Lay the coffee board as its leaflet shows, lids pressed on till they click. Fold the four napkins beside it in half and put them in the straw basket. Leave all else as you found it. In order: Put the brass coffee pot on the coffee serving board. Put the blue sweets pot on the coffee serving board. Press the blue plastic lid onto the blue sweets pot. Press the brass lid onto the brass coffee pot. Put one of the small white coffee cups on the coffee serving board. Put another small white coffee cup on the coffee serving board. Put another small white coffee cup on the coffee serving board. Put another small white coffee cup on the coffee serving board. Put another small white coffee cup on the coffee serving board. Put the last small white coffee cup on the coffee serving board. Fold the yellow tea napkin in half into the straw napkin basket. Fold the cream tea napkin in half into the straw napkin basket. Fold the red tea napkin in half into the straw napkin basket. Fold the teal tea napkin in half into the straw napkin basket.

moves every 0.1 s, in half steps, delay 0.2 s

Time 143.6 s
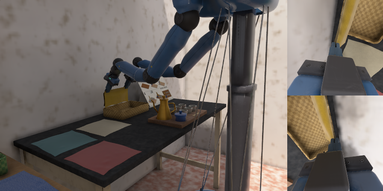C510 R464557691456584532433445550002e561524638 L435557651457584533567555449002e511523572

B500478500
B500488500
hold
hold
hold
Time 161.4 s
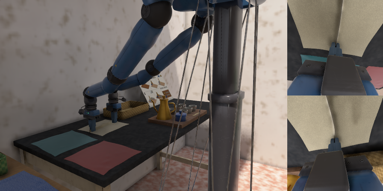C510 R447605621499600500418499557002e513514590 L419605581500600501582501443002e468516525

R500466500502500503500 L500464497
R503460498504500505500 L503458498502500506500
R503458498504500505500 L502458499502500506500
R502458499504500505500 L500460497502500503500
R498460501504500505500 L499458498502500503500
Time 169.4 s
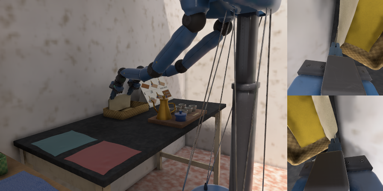C510 R467575707455583533433445550002e565517654 L438574668456584533566555449002e517517589

R519524486496500495500 L518524484496500495500
R519524486496500495500 L518524487496500495500
R519526486496500495500 L519526486495500496500
R518524487496500495500 L519524486495500496500
R518524487496500495500 L518524487496500495500
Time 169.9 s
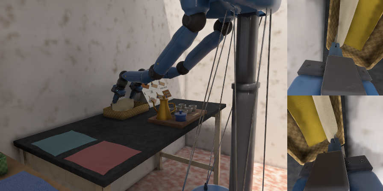C510 R472582703459586529431450552002e568520653 L443582664460587530569550448002e519520587

R518524487496500495500 L518524487496500495500
R519524486496500495500 L518526484496500495500
R519524486496500495500 L519524486496500495500
R519524486496500495500 L519524486496500495500
R518524487496500495500 L518524487496500495500
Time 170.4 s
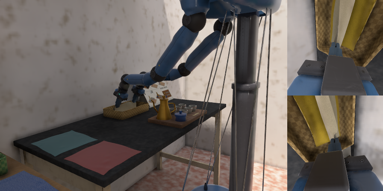C510 R477589699463589526429455553002e570523651 L448589660464589527571545446002e521522586

R518524487496500495500 L518524487496500495500
R518524487496500495500 L518524487496500495500
R519524486498500494500 L519524486496500495500
R519522486498500494500 L519522486496500495500
R518518487496500495500 L517518485496500495500
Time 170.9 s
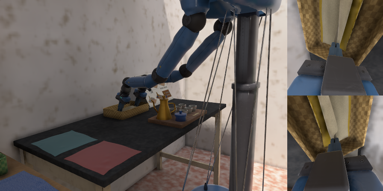C510 R482596696467592523427460555002e572525650 L453596657468592524573540444002e523525584

R514512489496500495500 L513512488496500495500
R511508492498500497500 L511506492496500495500
R506504495498500497500 L506504495
L503502498
hold
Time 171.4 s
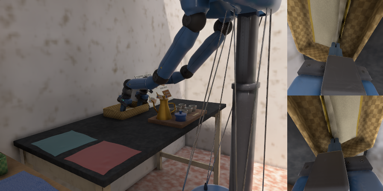C510 R486600693471594521425465556002e574526649 L457599654472594521575535443002e524526582

R502500499
hold
hold
R503498500 L502498499499500498500
R504498499498500497500 L503498498498500497500
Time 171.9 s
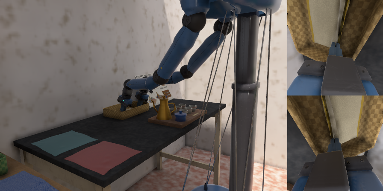C510 R486600692472594520425465556002e574526649 L457600654473594521575535443002e524526582

R506498495495500494500 L505498494495500494500
R510496493495500494500 L508496491494500492500
R508496494495500494500 L508496494495500494500
R505498496 L505498496
R503498498 L503498498497500500500
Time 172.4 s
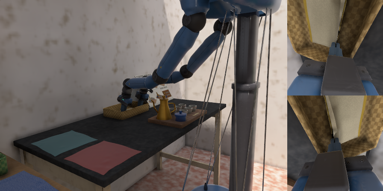C510 R488600691476595517423470557002e573526649 L458599652477596518576529442002e523526583

R503500498
hold
hold
R500498500500500500522 L500500500500500500522
hold
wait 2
